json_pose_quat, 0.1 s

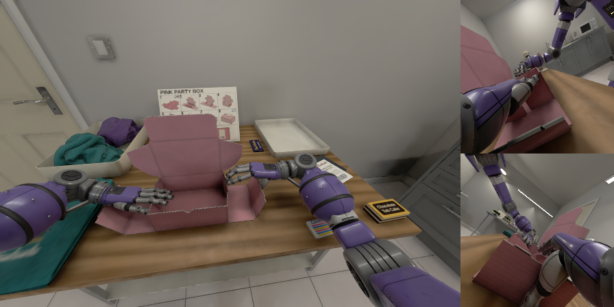R 544 -99 53, 4 67 -74, 5 74 67, 96, tips 14 -15 122, 21 105 125, 4 106 125, -12 107 121. L 507 220 8, -14 -42 -90, -3 91 -42, 29, tips 56 -104 74, 27 -142 98, 4 -153 102, -18 -145 97. Base. Camera 189 -13 463, 80 -11 -58, -13 -99 0
{"right": {"position": [0.544, -0.099, 0.053], "rotation": [0.012, 0.030, 0.933, 0.359], "gripper": 0.096, "thumb": [0.014, -0.015, 0.122], "index": [0.021, 0.105, 0.125], "middle": [0.004, 0.106, 0.125], "ring": [-0.012, 0.107, 0.121]}, "left": {"position": [0.507, 0.220, 0.008], "rotation": [0.071, 0.000, -0.974, 0.214], "gripper": 0.029, "thumb": [0.056, -0.104, 0.074], "index": [0.027, -0.142, 0.098], "middle": [0.004, -0.153, 0.102], "ring": [-0.018, -0.145, 0.097]}, "base": [0.000, 0.000, 0.000]}

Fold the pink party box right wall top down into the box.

{"right": {"position": [0.545, -0.096, 0.052], "rotation": [0.011, 0.025, 0.932, 0.360], "thumb": [0.015, -0.012, 0.123], "index": [0.021, 0.106, 0.124], "ring": [-0.012, 0.107, 0.122]}, "left": {"position": [0.505, 0.222, -0.009], "rotation": [0.082, 0.003, -0.978, 0.191], "gripper": 0.015, "thumb": [0.054, -0.104, 0.075], "index": [0.027, -0.133, 0.108], "middle": [0.004, -0.153, 0.103], "ring": [-0.021, -0.143, 0.100]}}
